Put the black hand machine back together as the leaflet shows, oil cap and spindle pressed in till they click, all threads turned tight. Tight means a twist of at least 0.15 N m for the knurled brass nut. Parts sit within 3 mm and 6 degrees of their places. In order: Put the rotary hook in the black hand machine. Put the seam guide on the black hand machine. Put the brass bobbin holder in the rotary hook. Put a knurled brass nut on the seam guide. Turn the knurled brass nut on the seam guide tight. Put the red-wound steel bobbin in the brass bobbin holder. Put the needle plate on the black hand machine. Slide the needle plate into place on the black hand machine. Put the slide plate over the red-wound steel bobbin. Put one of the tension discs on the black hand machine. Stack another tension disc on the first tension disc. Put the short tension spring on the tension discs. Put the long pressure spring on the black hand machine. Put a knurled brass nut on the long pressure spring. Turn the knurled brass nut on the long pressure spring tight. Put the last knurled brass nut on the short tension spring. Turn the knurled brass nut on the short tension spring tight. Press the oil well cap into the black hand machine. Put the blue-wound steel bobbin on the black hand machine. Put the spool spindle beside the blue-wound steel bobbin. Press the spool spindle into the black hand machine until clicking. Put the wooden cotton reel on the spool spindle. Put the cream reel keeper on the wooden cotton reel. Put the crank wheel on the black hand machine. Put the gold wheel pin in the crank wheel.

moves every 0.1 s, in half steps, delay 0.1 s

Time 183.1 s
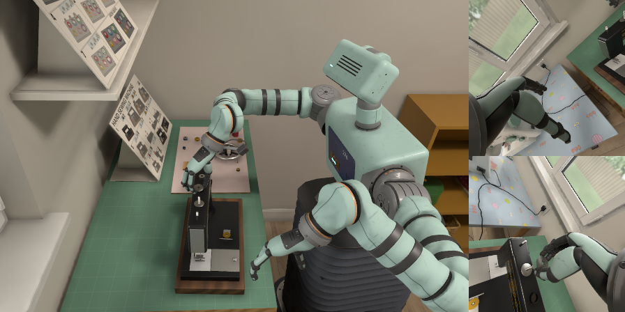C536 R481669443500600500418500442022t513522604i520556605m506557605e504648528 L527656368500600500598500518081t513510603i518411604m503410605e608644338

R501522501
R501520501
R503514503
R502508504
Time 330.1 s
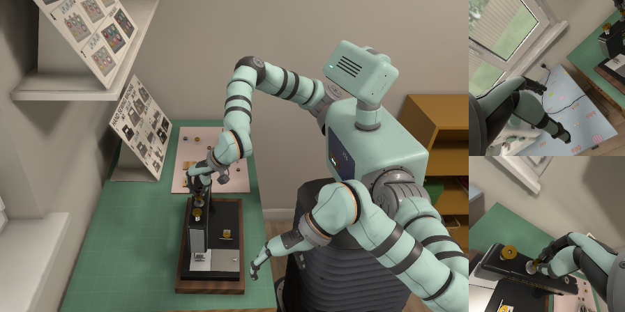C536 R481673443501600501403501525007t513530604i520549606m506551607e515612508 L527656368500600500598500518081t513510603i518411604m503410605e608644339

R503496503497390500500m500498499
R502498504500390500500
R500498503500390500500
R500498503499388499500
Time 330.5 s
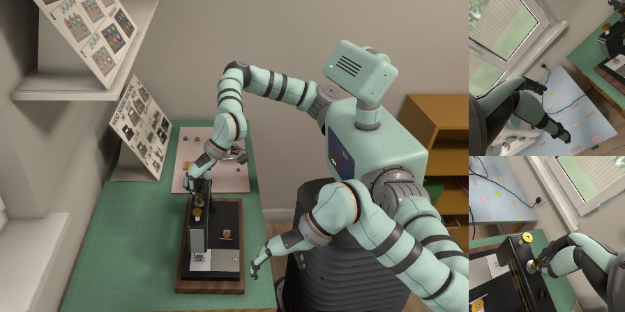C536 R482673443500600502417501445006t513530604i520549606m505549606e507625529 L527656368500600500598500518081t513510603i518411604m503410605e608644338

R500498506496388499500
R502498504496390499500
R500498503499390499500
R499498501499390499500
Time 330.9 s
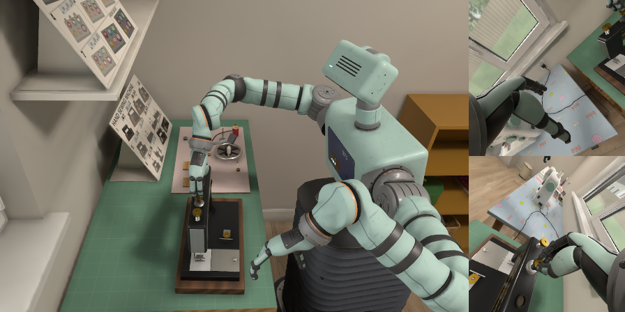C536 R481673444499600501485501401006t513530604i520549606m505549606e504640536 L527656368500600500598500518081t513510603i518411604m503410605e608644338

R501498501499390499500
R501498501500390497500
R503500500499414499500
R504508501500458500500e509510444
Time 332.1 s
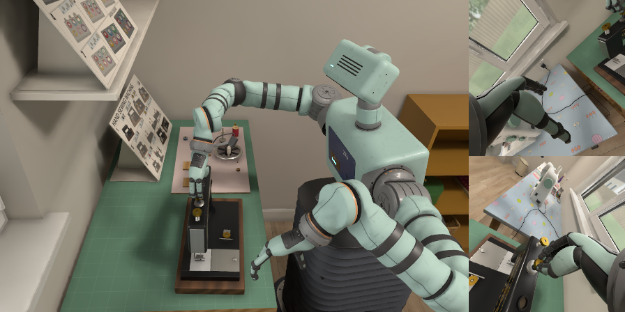C536 R481674443500600501461501408006t513530604i520549606m505548604e504643536 L527656368500600500598500518081t513510603i518411604m503410605e608644338

R503504503499612499500
R501504501499612499500m500501502
R500504503500614500500
R500504503500614500500
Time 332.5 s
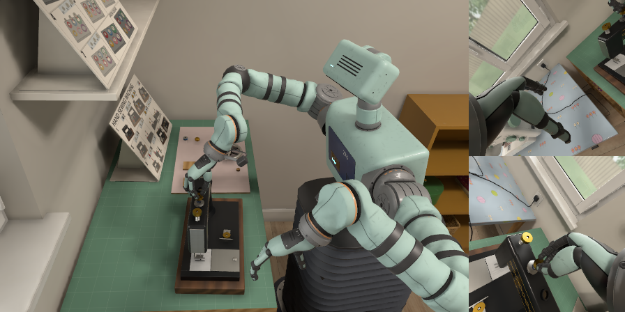C536 R481674443501600500406501467005t513530604i520549606m505547604e506628528 L527656368500600500598500518081t513510603i518411604m503410605e608644338

R500504503500612500500i499499499m500503502e543438391
R502504504501612501500
R502498504501588501500t499500500
R502492504500544503500m501505503
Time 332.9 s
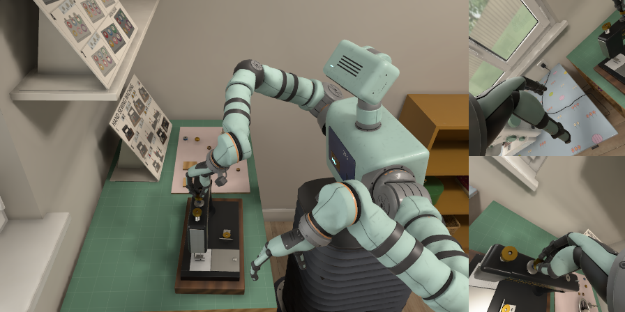C536 R481674443501600500411501546005t513530604i520550605m505547604e514615507 L527656368500600500598500518081t513510603i518411604m503410605e608644339

R502490504
hold
R503494503m500499499
R504496501500500500500
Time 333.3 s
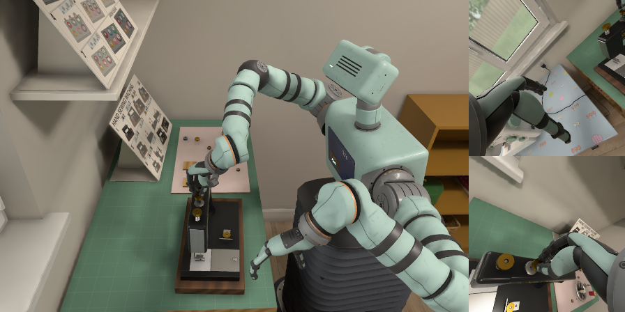C536 R481673443500600500417500556007t512530604i519548605m506551607e518612502 L527656368500600500598500518081t513510603i518411604m503410605e608643339

Ri501500500
R500498503500476500500
R502498504500430500500
R502498504499400499500
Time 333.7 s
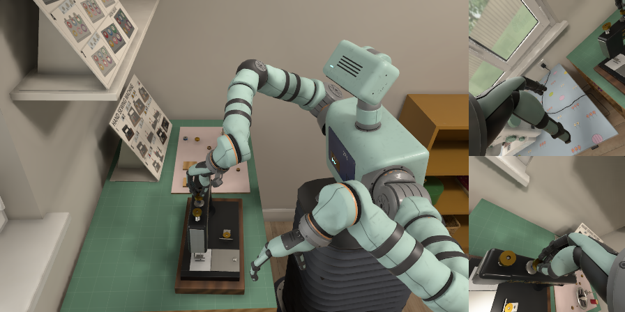C536 R481673443500600501410500543006t512530604i520548605m506549606e517613503 L527656368500600500598500518081t513510603i518411604m503410605e608644339

R503496505499390499500
R502496504497390500500
R502498504497390500500
R502498504499390499500
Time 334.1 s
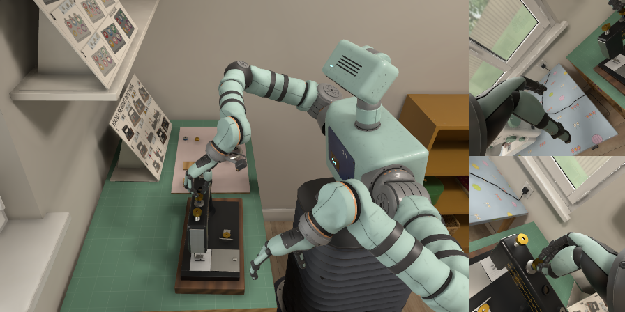C536 R481673443501600501407501463006t512530604i520548605m506549606e508623524 L527656368500600500598500518081t513510603i518411604m503410605e608644338

R500498503499390499500
R500498503497388500500
R499498504497388500500
R499498504499390499500
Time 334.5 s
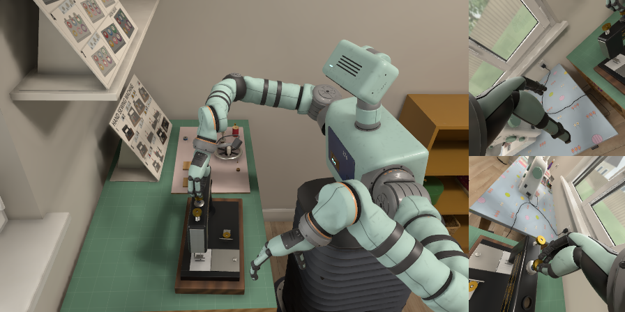C536 R481673443500600501465501406006t512530604i520548605m506549606e505639536 L527656368500600500598500518081t513510603i518411604m503410605e608644338

R500498503499390499500
R501498501499390499500
R503498503499390499500
R503500503499414499500
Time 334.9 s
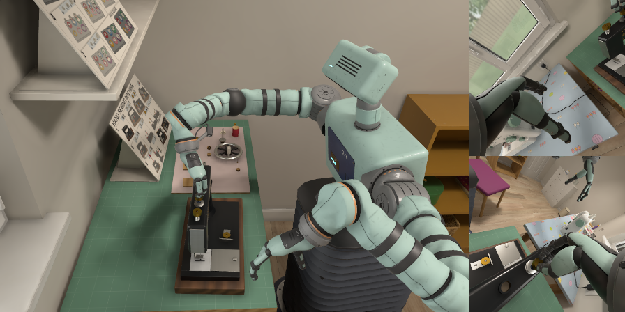C536 R481673444500600500546500411006t512530604i520548605m506549606e504647526 L527656368500600500598500518081t513510603i518411604m503410605e608644338

R504508501500458500500
R503508503503514500500
R502506504503568500500
R500504506501602501500t501501500
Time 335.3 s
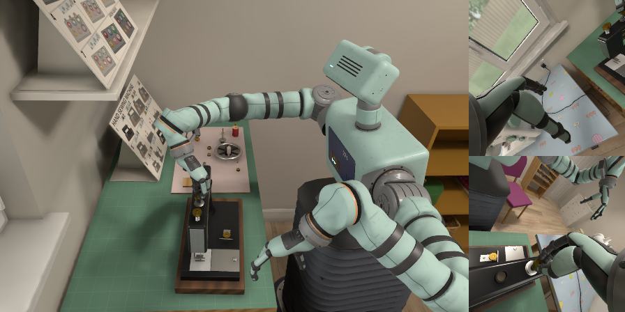C536 R481674443500600500559500419007t512529605i520548605m506549605e505647517 L527656368500600500598500518081t513510603i518411604m503410605e608644338

R500504506500612500500
R502504504499612499500
R503504503499612499500m499499501
R503504503499612499500
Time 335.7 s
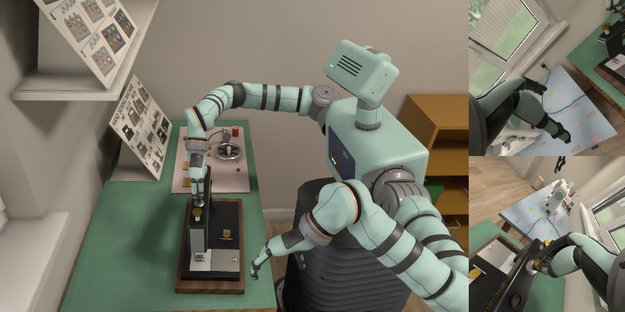C536 R481674443500600500481500402006t513530605i521549605m506549605e504644534 L527656368500600500598500518081t513510603i518411604m503410605e608644338

R503504503500612497500i499500501
R503504503500612497500
R503504503500612500500
R501504501500612500500i500499499
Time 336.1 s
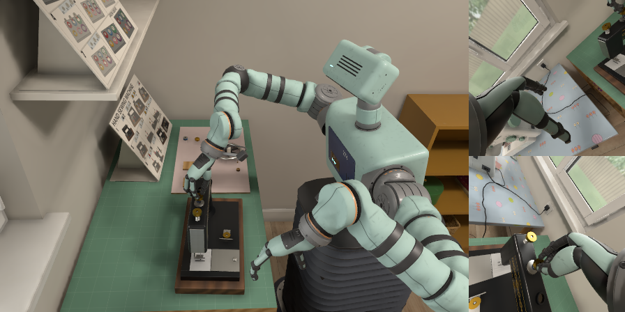C536 R481674443501600500414501448006t513530605i520550606m505548605e506630532 L527656368500600500598500518081t513510603i518411604m503410605e608644338

R501504501500612500500
R501504501501612501500m501501502
R503504503501612501500m501502502
R503498503500588503500i500498500
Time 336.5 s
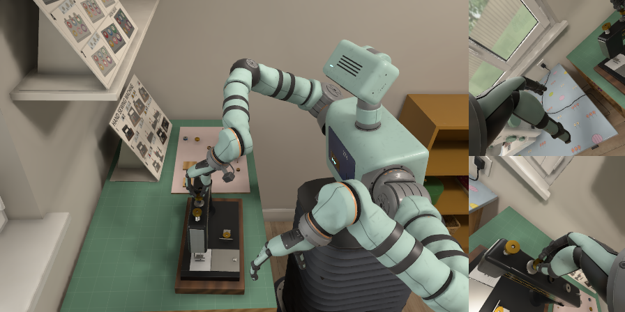C536 R481674443501600500404501529005t513530605i520549605m505547604e512616512 L527656368500600500598500518081t513510603i518411604m503410605e608644339

R501492501500544503500m501503502
R501490501499486501500m501503502
R502494504499432501500m500501500
R503496505499402501500i500501500
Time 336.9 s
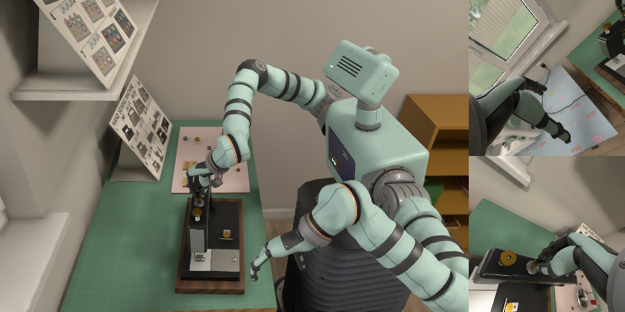C536 R481674443501600500409500542006t513530605i520548605m506549607e517613503 L527656368500600500598500518081t513510603i518411604m503410605e608644339

R503496505499392499500i500501500m499499499e451564604 Le500500500
R502496504499390499500
R500498503497388500500
R501498501497388500500
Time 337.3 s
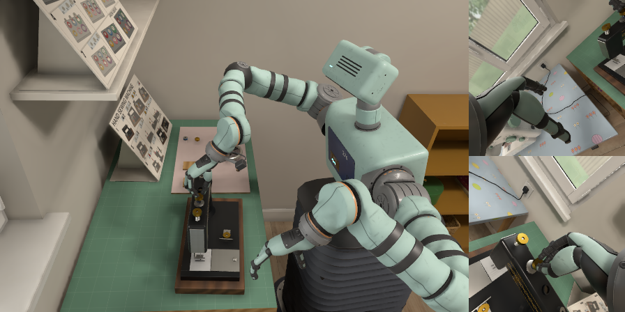C536 R481673443501600501407501463006t513530605i520548605m505549606e507624524 L527656368500600500598500518081t513510603i518411604m503410605e608644339

R502498504497390500500
R500496506497390500500
R500498506499390499500
R500498503499390499500
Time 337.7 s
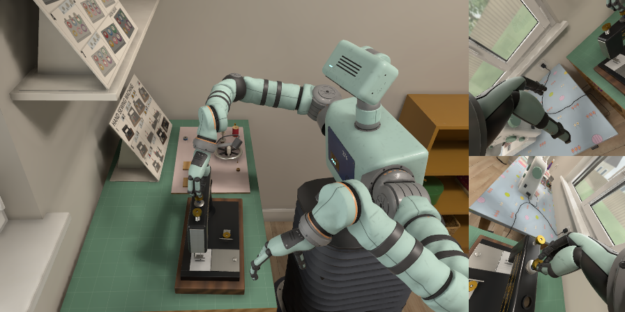C536 R481673444500600501465501406006t513530605i520549605m505549606e504639536 L527656368500600500598500518081t513510603i518411604m503410605e608644338

R500498500499390499500
R501498501499388499500
R501498501499388499500
R503502503499414499500
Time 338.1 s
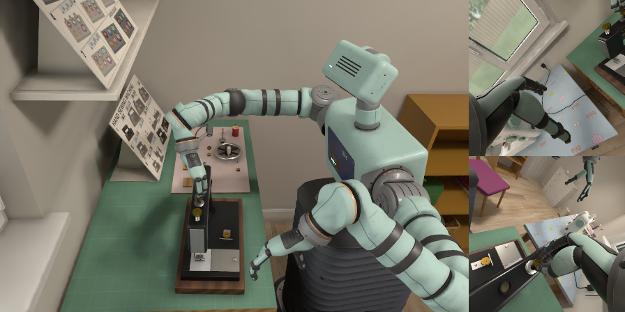C536 R481673444500600500547500412006t513530605i520549605m505549606e504647526 L527656368500600500598500518081t513510603i518411604m503410605e608644339

R504508501500460500500
R503508503501514501500
R502506504503568500500
R502506504503602500500
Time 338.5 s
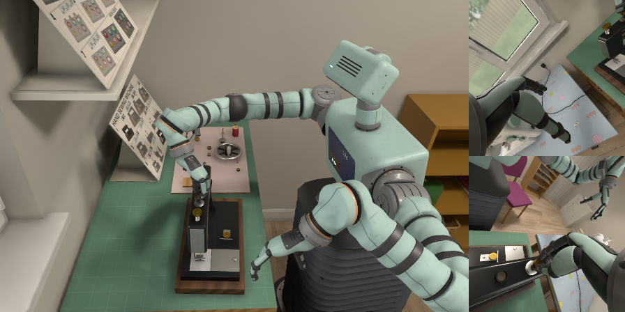C536 R481674443500600500559500419007t512529605i520549605m505548605e505647518 L527656368500600500598500518081t513510603i518411604m503410605e608644339

R502504504500612500500
R502504504500612500500
R503504503499612499500
R503504503499612499500
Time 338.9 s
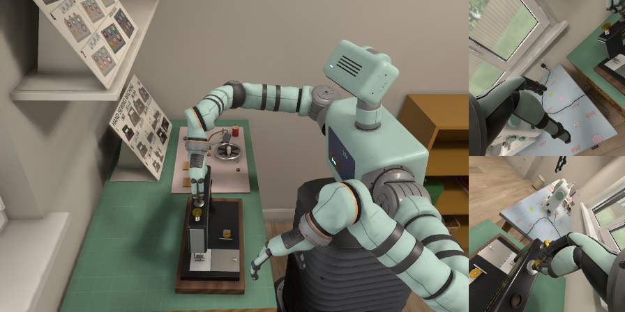C536 R481674443500600501481501402006t513530605i520549605m505548605e504645534 L527656368500600500598500518081t513510603i518411604m503410605e608644339

R503504503499612499500m501501501
R501504501499612499500
R501504501500612500500
R501504501500612500500
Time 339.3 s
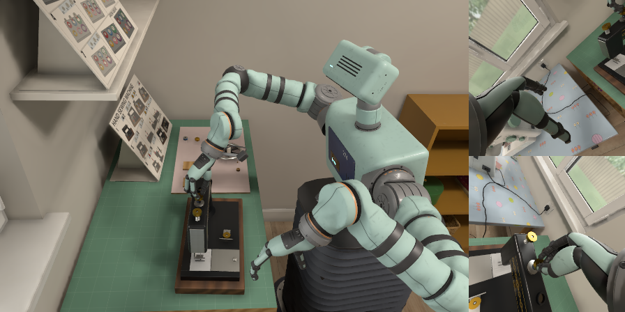C536 R481674443501600500414501448006t513530605i520549605m506548604e506630532 L527656368500600500598500518081t513510603i518411604m503410605e608644339

R500504503500612500500
R500504503501612501500i499499500
R500504503501612501500m500502502
R502500504500588503500
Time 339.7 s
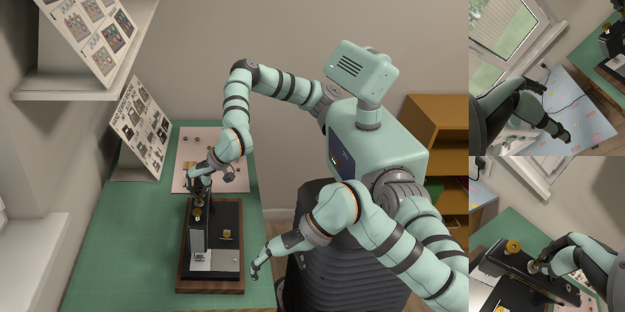C536 R481674443501600500404501529005t513530605i520549605m506547604e512616512 L527656368500600500598500518081t513510603i518411604m503410605e608644339

R502492504500544503500
R502490504m499503502
hold
Rm500500499
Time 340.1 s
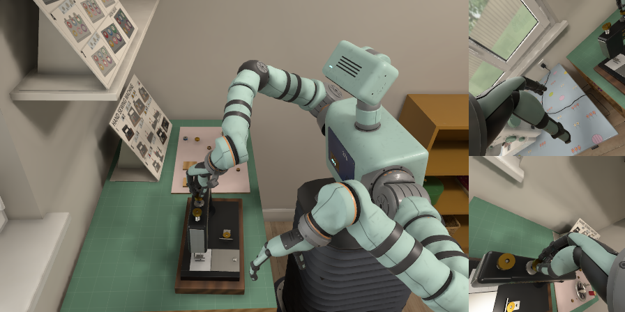C536 R481674443501600500417500556006t513530605i520548606m505550606e518612501 L527656368500600500598500518081t513510603i518411604m503410605e608643339

Rm500499499
hold
hold
R500498503500454500500t500498500i501503500m500502500
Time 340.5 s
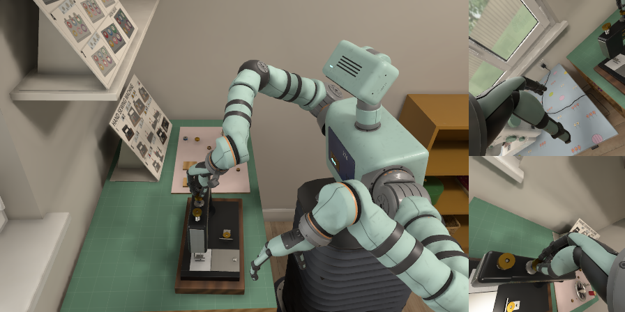C536 R481673443500600500417500556006t513530605i519548605m505549606e518612501 L527656368500600500598500518081t513510603i518411604m503410605e608644339

R501498501500408500500t500492500i501508500m500507500
R502496504499392499500t500489500i500511500m500511500
R502496504499390499500i500509500
R501496501497390500500m500505500
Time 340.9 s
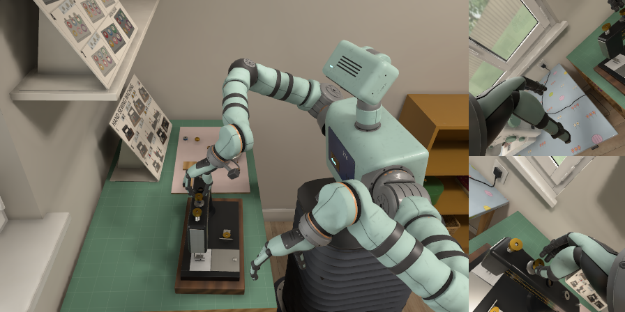C536 R481673443501600501400501494022t513523605i520556605m505557606e511617516 L527656368500600500598500518081t513510603i518411604m503410605e608644339

R503498500497390500500
R501498501497390500500
R501498501497390500500
R500496503497390500500
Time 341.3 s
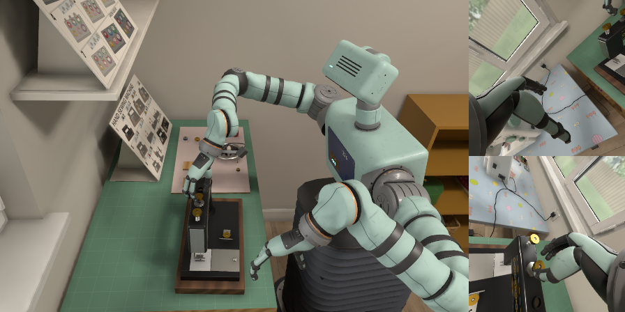C536 R482673442501600501437501423028t513519605i520560605m505560606e505633533 L527656368500600500598500518081t513510603i518411604m503410605e608644339

R500496503497392500500
R503498503499392499500
R503498503499390499500
R503498503499390499500
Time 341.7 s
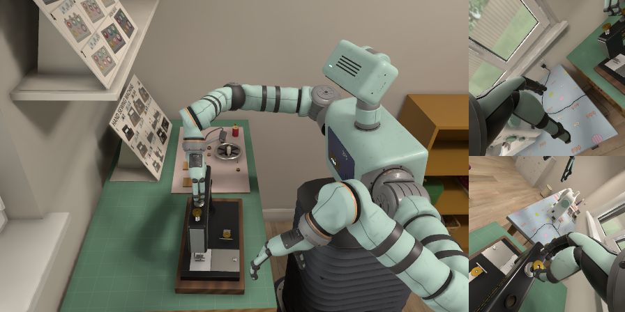C536 R482673443500600501514501401028t513519605i520560605m505560606e504645532 L527656368500600500598500518081t513510603i518411604m503410605e608644339

R503500503500398500500
R502508504500436500500
R502516507
R502514507
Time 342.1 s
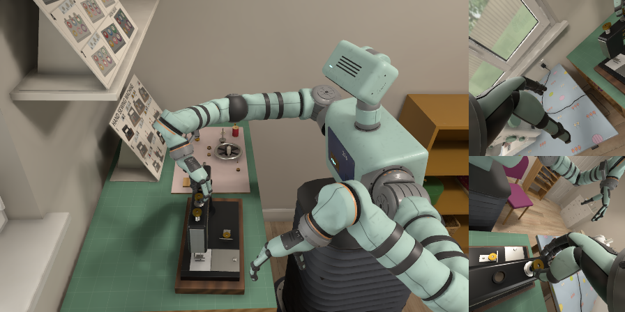C536 R481675442501600500567499426028t513519605i520560605m505560606e505647516 L527656368500600500598500518081t513510603i518411604m503410605e608644339

R502508507
hold
hold
R503498500
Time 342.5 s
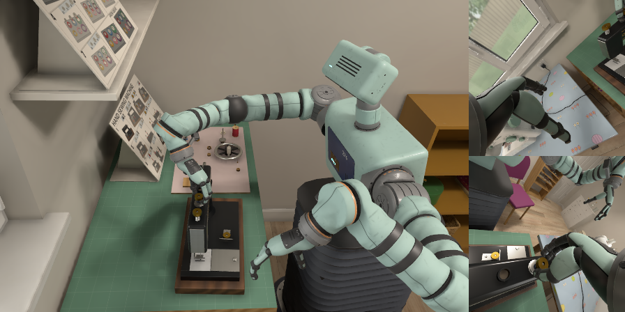C536 R481677443501600500567500426028t513519605i520560605m505560606e505648516 L527656368500600500598500518081t513510603i518411604m503410605e608644339

hold
Rt500504500i500497500m500497500
Rt500505500i500495500m500494500
Rt500504499i500498499m500498499
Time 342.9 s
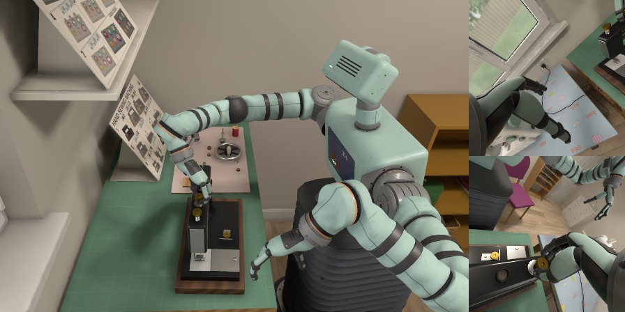C536 R481677443501600500567500426026t513520605i520558605m505559606e505648516 L527656368500600500598500518081t513510603i518411604m503410605e608644339

Rt501512497i499496499m500496498
Rt502519494i499493498m500494497
Rt502522493i499492498m500492497
R504496501499506501500t502520493
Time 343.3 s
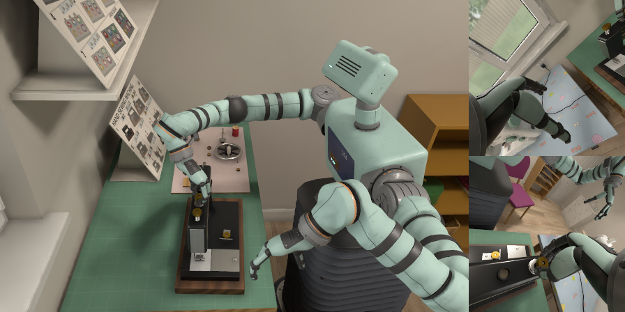C536 R481677443501600500567500425017t513524604i520554604m505554604e505648516 L527656368500600500598500518081t513510603i518411604m503410605e608644339

R504496501499544501500i499493498m500493497
R503496500500584500500t501518494i499494498m500493498
R503496500500600500500t501516495i499495499m500494499
R503496500499602501500t501514496i499496499m500495499
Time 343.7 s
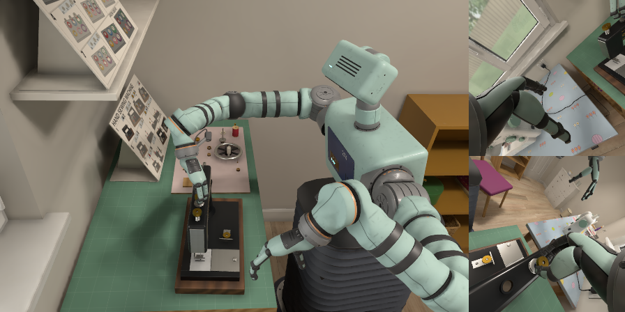C536 R481677443500600501530501405016t513525604i520553604m506554604e504650525 L527656368500600500598500518081t513510603i518411604m503410605e608644339

R501496499497602500500t502512496i499497499m499496498
R500496500499602499500t502510497i499498499m499497498
R500496500499604499500t503509498i500499500m500498499
R500496500499604501500m500499500
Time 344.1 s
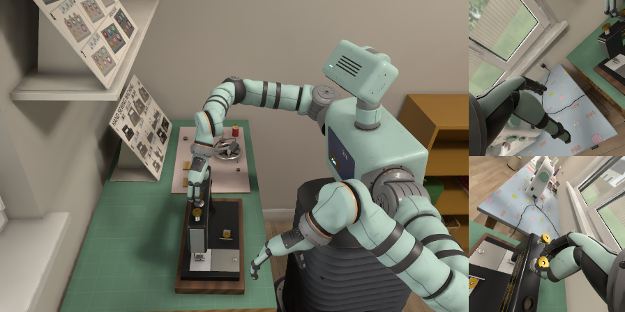C536 R481677443501600501455501411017t511524604i520554604m505554604e504642536 L527656368500600500598500518081t513510603i518411604m503410605e608644339

R499496501499604501500t504511498i500497500m500498500
R500496500500604500500t505511497
R500496500501606501500t506509498
R500496500501598501500t507507498i499499499m500499499
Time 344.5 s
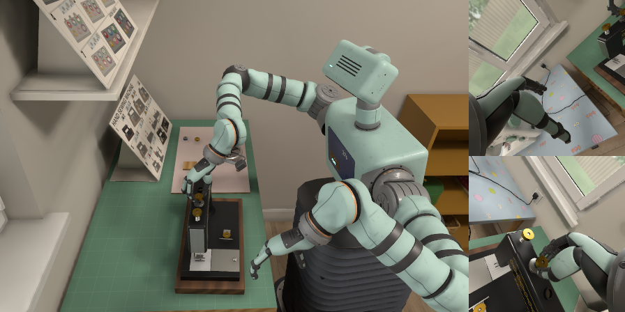C536 R481677444501600499405501469016t509525604i520554605m505554604e506628528 L527656368500600500598500518081t513510603i518411604m503410605e608644339

R500494500501562501500t508505499
Rt508504499i499500499m500501500
Rt506507499i499498500m500499500
Rt504511497i499497499m500498499
